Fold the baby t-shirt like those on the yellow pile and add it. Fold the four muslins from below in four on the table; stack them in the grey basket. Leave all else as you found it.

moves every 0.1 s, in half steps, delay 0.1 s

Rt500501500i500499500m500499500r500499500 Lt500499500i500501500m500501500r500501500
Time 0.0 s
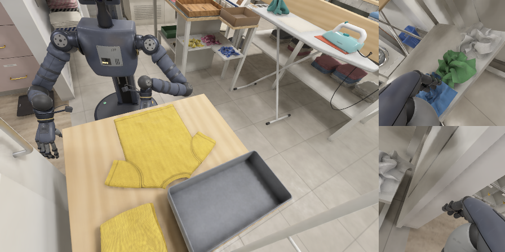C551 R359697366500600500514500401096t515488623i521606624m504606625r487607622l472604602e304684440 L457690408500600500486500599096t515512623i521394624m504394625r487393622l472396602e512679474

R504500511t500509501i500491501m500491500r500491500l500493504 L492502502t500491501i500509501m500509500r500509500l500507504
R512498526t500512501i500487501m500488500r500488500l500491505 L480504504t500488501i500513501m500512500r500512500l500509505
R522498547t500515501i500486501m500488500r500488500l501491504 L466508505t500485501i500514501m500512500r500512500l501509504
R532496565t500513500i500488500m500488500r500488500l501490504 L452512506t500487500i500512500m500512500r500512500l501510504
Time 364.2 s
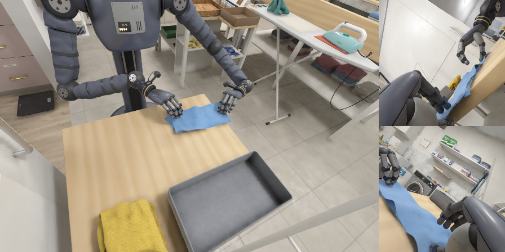C551 R499637381553577465564436458034t515522624i521571625m504571625r487572621l473573610e379638403 L552642396459556428553579531011t515478624i521452625m504452625r487453622l472451609e548618501

Lt504459484i497519490m501509495
Lt504462481i495522488m501511495
hold
Lt504464481m499512494
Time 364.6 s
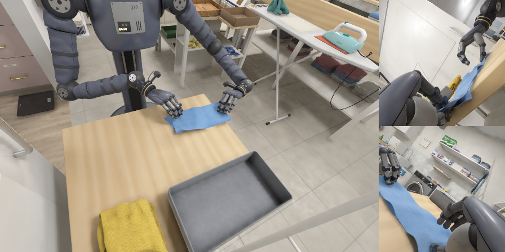C551 R499637381553577465564436458034t515522624i521571625m504571625r487572621l473573610e379638403 L552641396458556428553579531000t516465623i522452625m505453625r487453622l472451609e548618501

Lt504464481i496523487
hold
Lt504464481
Rt500495501
L500498498502500498500
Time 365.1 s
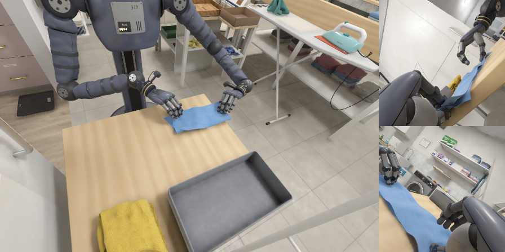C551 R499637381553577465564436458034t515522624i521571625m504571625r487572621l473573610e379638403 L552641396459556428553579531000t516463623i522451625m505453625r487453622l472451609e548618501

L498490498505502493500
L493480497507502486500
L489468494510502480500
L484462493512502477500
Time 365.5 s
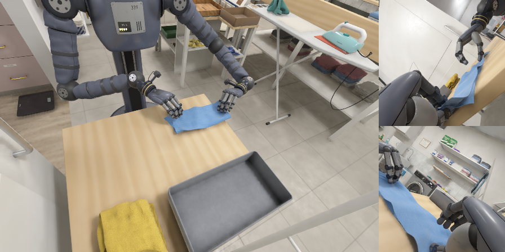C551 R499637381553577465564436458034t515522625i521571625m504571625r487572621l473573610e379638403 L551639396462562431559574534000t516462623i522451625m505453625r487453622l472451609e550616502

L482460491514502477500
L480460490514500477500
L475460489512500477500
L471460488514500477500
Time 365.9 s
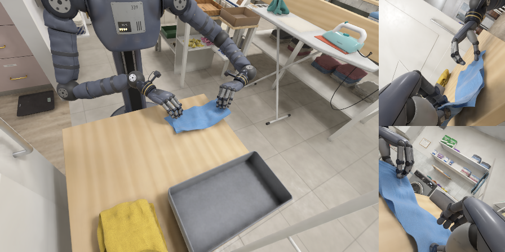C551 R499637381553577465564436458034t515522625i521571625m504571625r487572621l473573610e379638403 L548632394472573437569560539000t516462623i522451625m505453625r487453622l472451609e556607505

Rt500495500 L471464486514500477500
L469468486514500477500
L467472486514502477500
L467474486512502477500e519468476
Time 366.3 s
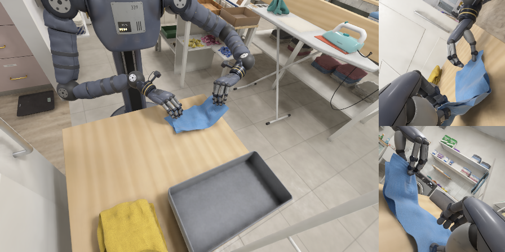C551 R499637381553577465564436458034t515522624i521571625m504571625r487572621l473573610e379638403 L542624392486583445578543545000t516462622i522451625m505453626r487453622l472451609e561598504

L466478485512500477500
L464482485514500477500
L460486484514500477500
L459492482512500477500
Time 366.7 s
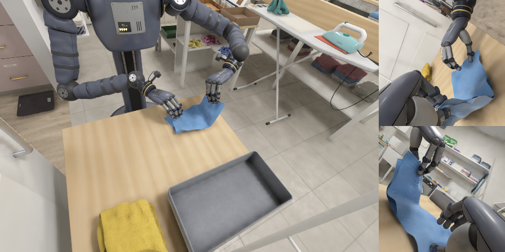C551 R499637381553577464564436458034t515522624i521571625m504571625r487572621l473573610e379638403 L534620388502589455585522548000t516462622i522451625m505453626r487453622l472451609e565593497

L457496480512500479500
L460498484510500482500
L469500488507500486500
R494498501 L476502491506500489500
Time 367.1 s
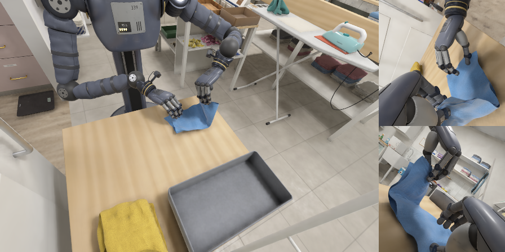C551 R499637381553577465564436458034t515522624i521571625m504571625r487572621l473573610e379638403 L527619385515591462587506549000t516462622i522451625m505453626r487453622l472451609e565594486

R487490507 L477504488506500489500
R474482512t500496501 L469508486507500486500
R460474514500498500500t500500501 L462510483511500483500
R450474514t500504500 L458514482510500482500
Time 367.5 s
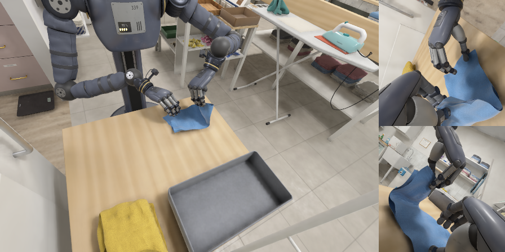C551 R495635382553577465564436458039t515518625i521571625m504571625r487572621l473573610e377638403 L521620383525591467587494549000t516462622i522451625m505453626r487453622l472451609e564595477

R445478511503496504500e448480486 L459518482509500482500
R443484510t500503499e445476481 L460522484509500482500
R442484506503496504500e441472482 L462524483509500484500
R441488502504494507500 L462526483509500484500
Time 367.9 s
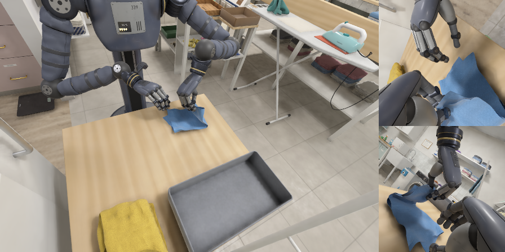C551 R483631385553578467566438458034t515522625i521571625m504571625r487572621l473573610e366634401 L513624379537589474585479548000t516461622i522450625m505453626r487453622l472451609e560598464

R440486498506494509500 L462528483509500484500
R448488496506496507500 L467528486509500484500
R462492496503496505500 L475520489506500489500
R479496496501498504500 L486512493503500493500
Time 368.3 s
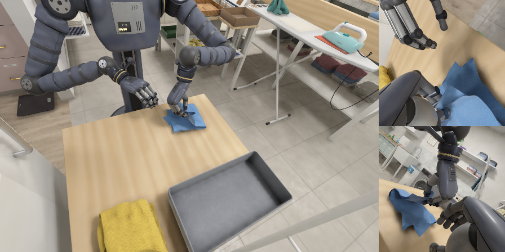C551 R471628384550582472571443459034t515522624i521571625m504571625r487572621l473573610e354627397 L506630376547586480582466546000t516461622i522450625m505453626r487453622l472451609e554600453

R492498500 L494506499
hold
hold
hold
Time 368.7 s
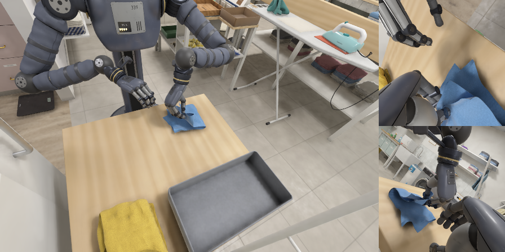C551 R469628384549583472572444459034t515522624i521571625m504571625r487572621l473573610e351624396 L504631375549585481581464546000t516461622i522450625m505453626r487453622l472451609e552600450

hold
R495500497 L498502498
R491498496 L493506497502500498500
R486496493 L487510495
R482496491 L482510493502500498500
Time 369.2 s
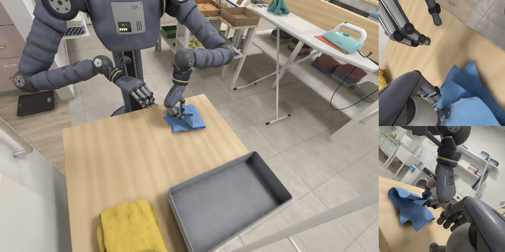C551 R468627384549583472572444459034t515522624i521571625m504571625r487572621l473573610e350623395 L504632375549585481581463546000t516461622i522450625m505453626r487453622l472451609e552601449

R480496490 L483514495503500495500
R482496491 L485514495
R482494491 L485514495502500498500
R484494491 L485514495502500498500
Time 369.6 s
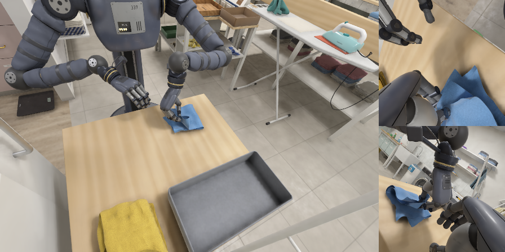C551 R464626381549583472572444459034t515522624i521571625m504571625r487572621l473573610e345620395 L500635374551584482580461545000t516461622i522450625m505452626r487453622l472451609e549602446

R487496495 L489512496
R491498496 L491508498
hold
hold
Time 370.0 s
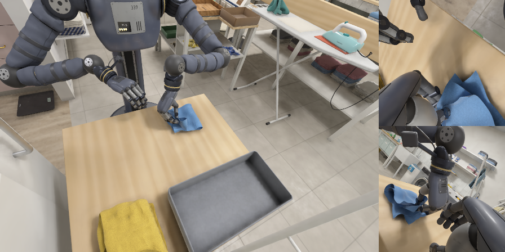C551 R461626380549583472572444459034t515522624i521571625m504571625r487572621l473573610e342617395 L498637373552584483579460545000t516461622i522450625m505452626r487453622l472451609e547603444

hold
R495500497 L498500500498500502500t504467482
R493498493 L496500499497500505500t503476488i497516492m500505495r500495501l499495501
R493498493 L493500497497500505500t500496498i499496499m499488500r499483502l498485501
R493498495 L493500497497500505500t499514502i499482501m499480500r500481500l499480500
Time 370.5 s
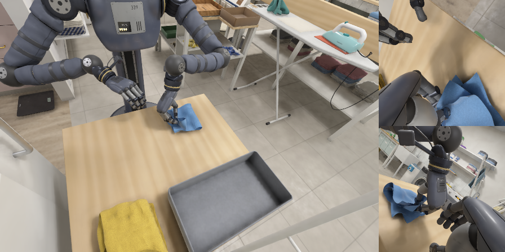C551 R460625379549583472572444459034t515522624i521571625m504571625r487572621l473573610e340616394 L497637373550584482580462546000t516461622i523450626m505451625r487450622l471448610e547603445

R493500493 L491498496497500507500t499519503i499480500m500483500r500480500l501484499
R493500493 L493498495497500507500t499519503i499482500m500486500r501490499
R493500493 L493498497497500507500t500508501i499493499m500493500r500495499l502494499
R493498493 L493500497497500505500t500501500i500499500r500499499
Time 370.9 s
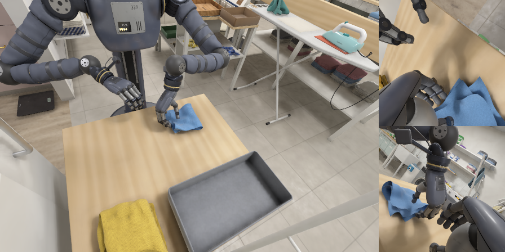C551 R459625378549583472572444459034t515522624i521571625m504571625r487572621l473573610e338614394 L495637372547586480582466547034t515478625i521428626m504430625r487429622l472429609e547604445

R493498493 L493500497497500505500
R491498494 L493500497497500507500
R491498496 L493500497495500507500
R493498495 L493500497495502505500
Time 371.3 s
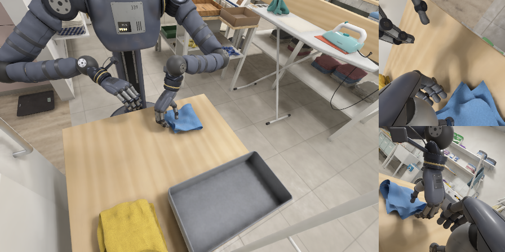C551 R457625376549583472572444459034t515522624i521571625m504571625r487572621l473573610e336611394 L494637371543588478583471547035t515478624i521429626m504428625r487428622l473426609e547605446

R493498493 L493498497497500505500
R493498493 L493496497497500507500
L491488496500500510500
L493476497502500512500
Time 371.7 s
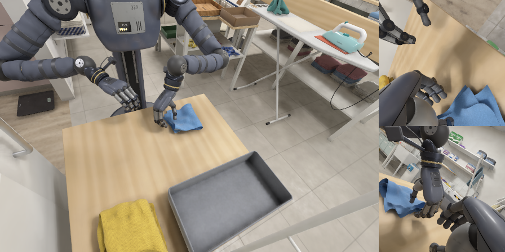C551 R455625375549583472572444459034t515522624i521571625m504571625r487572621l473573610e334609394 L492636370539589476585476548035t515478624i521429626m504428625r487428622l473426609e547606447

R500500500 L500462498505500515500
L511454502508500519500
L526456509512500520500
L540462516512500518500
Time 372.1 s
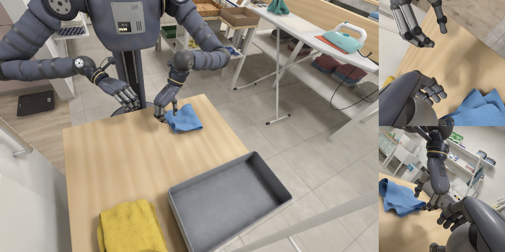C551 R455625375549583472572444459034t515522624i521571625m504571625r487572621l473573610e334609394 L492628371527594480587485547035t515478624i521429626m504428625r487428622l473426609e548604447

L547474521511500514500
L550484522511500512500
L550492522511500512500
L549496521510500510500
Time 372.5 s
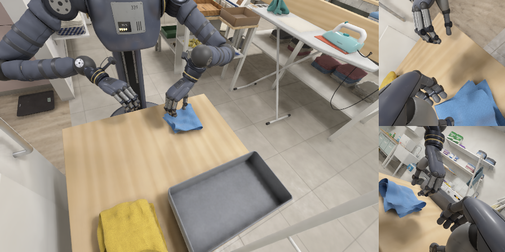C551 R455625375549583472572444459034t515522624i521571625m504571625r487572621l473573610e334609394 L502623375517598488589490546035t515478624i521429626m504428625r487428622l473426609e553601452

L552498522512500508500
L550498522512500508500
L541498518507500507500
L529500512505500503500
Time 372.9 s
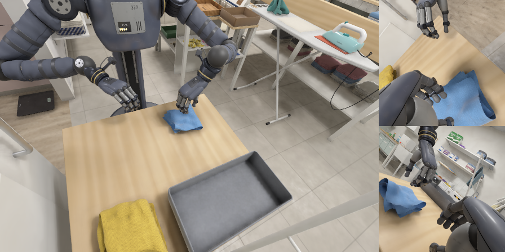C551 R455625375549583472572444459034t515522624i521571625m504571625r487572621l473573610e334609394 L512623380510599495589493545035t515478624i521429626m504428625r487428622l473426609e557599459

L516500507
hold
hold
hold
hold
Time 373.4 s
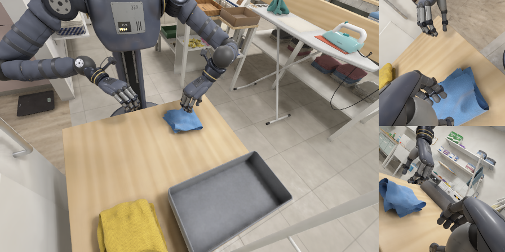C551 R455625375549583472572444459034t515522624i521571625m504571625r487572621l473573610e334609394 L515623382510599497589493545035t515478624i521429626m504428625r487428622l473426609e558599461

Ri500501500
Rt515505500i501511501m500505502r500501500
Rt540526492i502533497m499522504r499513502l499505499
Rt550546477i504553486m500556496r498539498l495515498
Rt534560461i505555474m500569479r496556488l490536488
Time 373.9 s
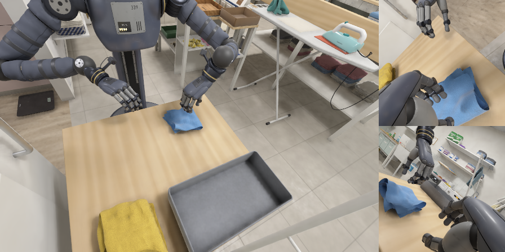C551 R455625375549583472572444459039t545536622i522595625m504587629r487580623l472576609e334609394 L515623382510599497589493545035t515478624i521429626m504428625r487428622l473426609e558599461

Rt500559457i503534478m501553474r496554476l490537483
Rt488538470i502517486l494527483
Rt491515487i501507493m500509491r499514488l498512489
Rt493504498r500505494l499505495
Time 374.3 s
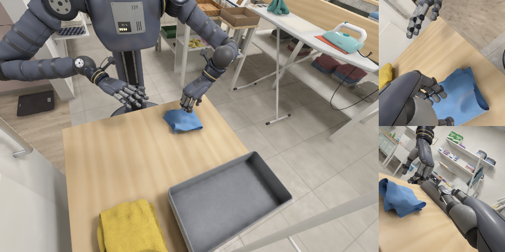C551 R455625375549583472572444459031t562599577i526640601m504650605r482640603l462615593e334609394 L515623382510599497589493545035t515478624i521429626m504428625r487428622l473426609e558599461

R500500502t496502500i500502497l499505495
R512502508t496501501i500503497 L507500503498500502500
R529506512502502502500e537534492 L514500507497500505500
R548510517502506502500e564558495 L523500512493500506500
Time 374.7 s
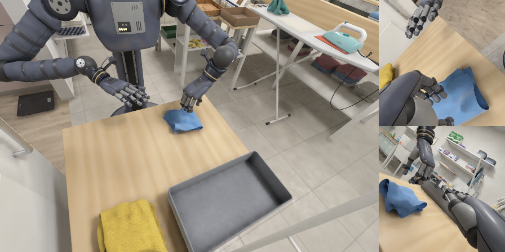C551 R456625376549583472572444459029t556604574i527642599m504653602r482644597l460623586e335610394 L515623382509600496589494545035t515478624i521429626m504428625r487428622l473426609e558599462

R563516518500508502500i500501498e580572502 L529500514489500506500
R567518519500508500500t501501499i500500499e588570510 L534500517489500508500
R565518517500508500500i500499500 L534500517489500508500
R562518514500508500500 L534500517489500508500
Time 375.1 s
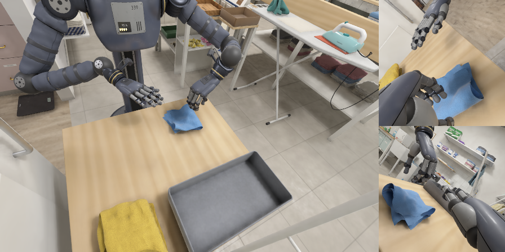C551 R470629380546583470570445454030t556604574i527644596m504653602r482645597l460623585e351624394 L522623385503599489589502545035t515478624i521429626m504428625r487428622l473426609e561599470

R559518510500508500500t499500500 L536500517489500508500
R557520509500506502500t500500501 L539502519491500508500
R557520507500506502500 L541502520491500508500
R554520505498510500500 L543500520486498509500
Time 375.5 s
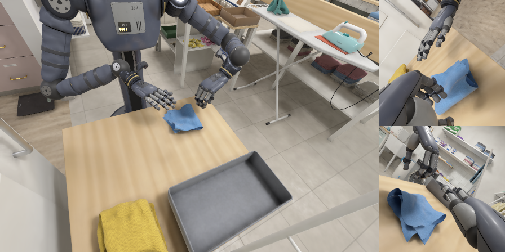C551 R483633382544584468568446451029t556604574i527643597m504653602r482645597l460623585e368633398 L530623389498598482589511544035t515478624i521429626m504428625r487428622l473426609e562599479

R552520504498512500500t501500500e561520520 L543502522482496512500e506490560
R553520501496512501500t499500500 L546504525481496516500
R556518495496512501500t500500499 L548506527477496517500
R554520493496512501500t499500500 L550508526477494517500
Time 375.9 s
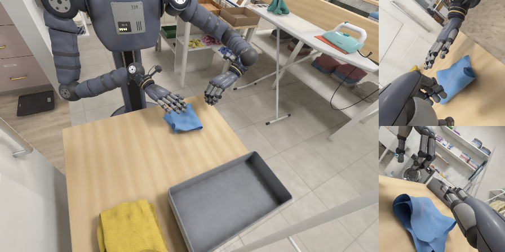C551 R494637382540584463564445446030t557603574i527643597m504653602r482645597l460623585e382638403 L539623393488594468586525544035t515478624i521429626m504428625r487428622l473426609e563597491

R549518492496512501500t498501500 L552508526477494517500
R543522491496514501500t499501500 L552510526477494517500
R537524492496512501500t499501500 L552512526475494517500
R526530497496508501500t501500500 L550514526477492517500
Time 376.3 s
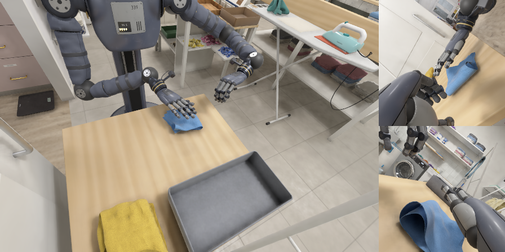C551 R505642380536583457559444441029t556604574i527643597m504653602r482645597l460623585e394640408 L550625398479585451580544542035t515478624i521429626m504428625r487428622l473426609e561598503

R518534498498506500500 L548518525477490515500
R512540500t499500500 L548524525477490515500e478528521
R508544500 L546530523477490515500
R504546501e494502501 L543536522479490517500
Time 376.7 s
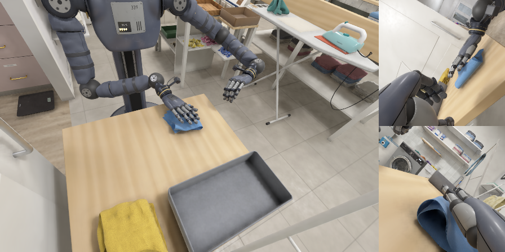C551 R508648380534583455557444440029t556604574i527643597m504653602r482645597l460623585e399641411 L559628403474573437572558538035t515478624i521429626m504428625r487428622l473426609e557604509

R502542500 L539540519481490516500
R500532498t501500500 L529536512484492513500
R500522500 L518528509490496510500
R498514500 L509516504
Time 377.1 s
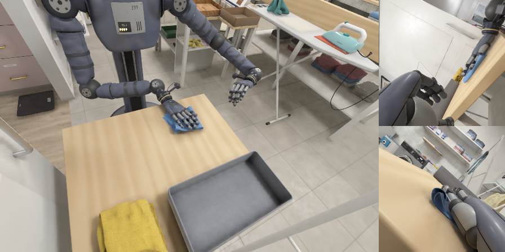C551 R509657380534583455557444440029t556604574i527643597m504653602r482645597l460623585e398641412 L568636407471559425561572533035t515478624i521429626m504428625r487428622l473426609e551612508

hold
Rt501499502
hold
Rt501498502
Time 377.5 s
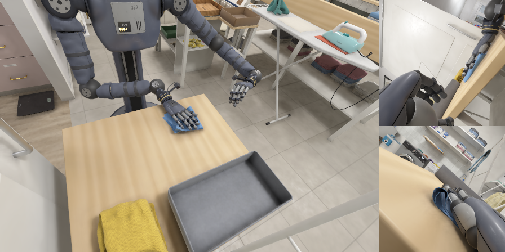C551 R509657380533584457558445439028t556605573i527643597m504653602r482645597l460623585e398641412 L569637407470558424560573532035t515478624i521429626m504428625r487428622l473426609e550614507

hold
Rt500498503 L502500498
hold
hold
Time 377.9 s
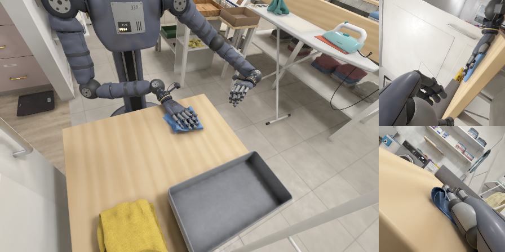C551 R509657380534583456558445440029t555604573i527643597m504653602r482645597l460623585e398641412 L569637407470558424560573532035t515478624i521429626m504428625r487428622l473426609e550614507

hold
R500512498e497496484
Rt502498503e498482451
Re502470428
Re507464423
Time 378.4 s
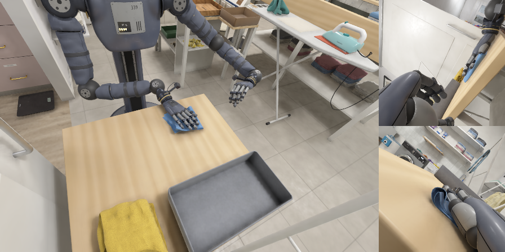C551 R509657380534583456557445440029t555604574i527643597m504653602r482645597l460623585e398639407 L569637407470558424560573532035t515478624i521429626m504428625r487428622l473426609e550614507

Re511460426
Rt503497502e516454431
Re521450434
Rt502498502e526448439
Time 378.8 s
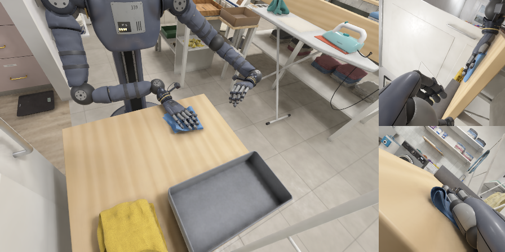C551 R509657380534583456557445440029t555604574i527643597m504653602r482645597l460623585e401630391 L569637407470558424560573532035t515478624i521429626m504428625r487428622l473426609e550614507

Re531446445
R498512500e530450457
R496510501500502502500t499500501e518470476
R495508503503502504500
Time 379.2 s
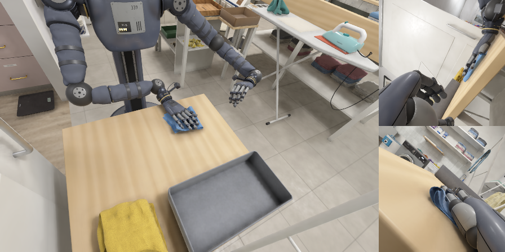C551 R509657380534584456558445439031t557602576i527643597m504653602r482645597l460623585e406619379 L569637407470558424560573532035t515478624i521429626m504428625r487428622l473426609e550614507

R493504506503502505500t499501500
R491502506506500507500
R491500506506500507500t501500499
R495498505505500505500t501500500
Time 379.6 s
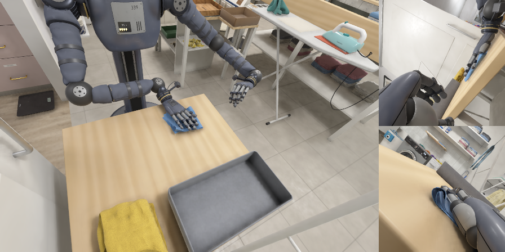C551 R508658381530587460559450437030t556603576i527643597m504653602r482645597l460623585e407617378 L569637407470558424560573532035t515478624i521429626m504428625r487428622l473426609e550614507

R506498507t499500500
R517500511t498501500
R528500515
R534500517t497501499
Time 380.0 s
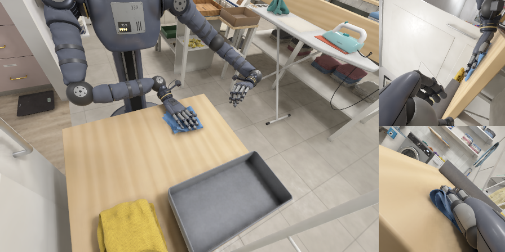C551 R508657383528588462560453436030t556603575i527643596m504653602r482645597l460623585e409617379 L569637407470558424560573532035t515478624i521429626m504428625r487428622l473426609e550614507

R537500519t498501499e540498516
R537500519t501500499e540496516
R536498517e539498519
R536500517e535504523
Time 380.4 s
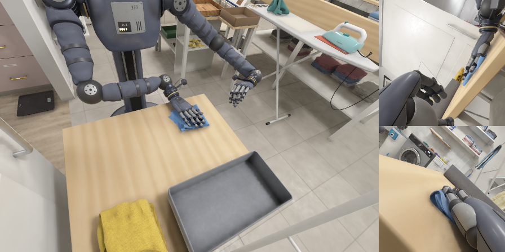C551 R516657387528588462560453436029t554604574i527643596m504653602r482645597l460623585e416618382 L569637407470558424560573532035t515478624i521429626m504428625r487428622l473426609e550614507

R537500519e532510528
R537500519500500500500e531508530
R536500517e534502526
R536500517 L500500500
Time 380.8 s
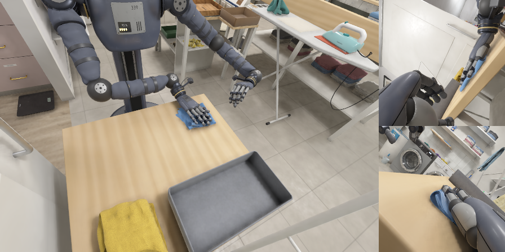C551 R524657390528588462560453436029t555604574i527643596m504653602r482645597l460623585e423619388 L569637407470558424560573532035t515478624i521429626m504428625r487428622l473426609e550614507

R537500519
R537500519
R537500519
R534500515
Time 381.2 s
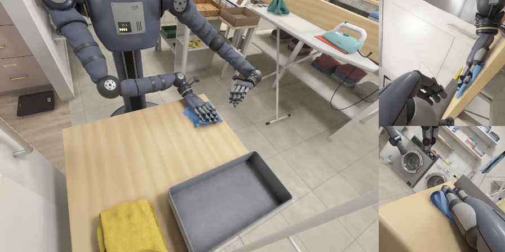C551 R532657394528588462560453436029t555604574i527643596m504653602r482645597l460623585e431618393 L569637407470558424560573532035t515478624i521429626m504428625r487428622l473426609e550614507

R525500513e527486513
R516500509e521482504
hold
R502500502
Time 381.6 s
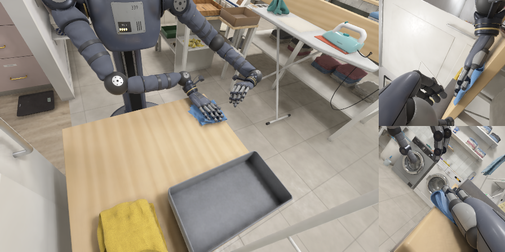C551 R538657397528588462560453436029t555604574i527643596m504653602r482645597l460623585e436616397 L569637407470558424560573532035t515478624i521429626m504428625r487428622l473426609e550614507

hold
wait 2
R495500497
R489500496e487512499
R484498493e481518498
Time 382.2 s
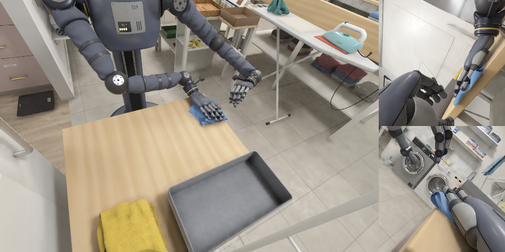C551 R538657397528588462560453436029t555604574i527643596m504653602r482645597l460623585e436616397 L569637407470558424560573532035t515478624i521429626m504428625r487428622l473426609e550614507

R482498491e477518497
R479500488
R480500490
R480500490
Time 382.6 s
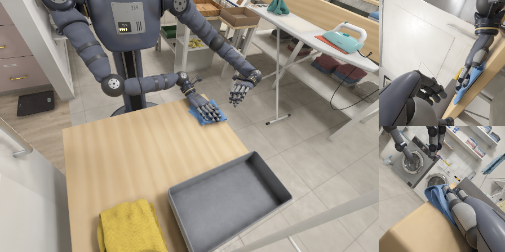C551 R535657396528588462561453436029t555604574i527643596m504653602r482645597l460623585e432619396 L569637407470558424560573532035t515478624i521429626m504428625r487428622l473426609e550614507

R482500491
R484500491
R489500494
hold
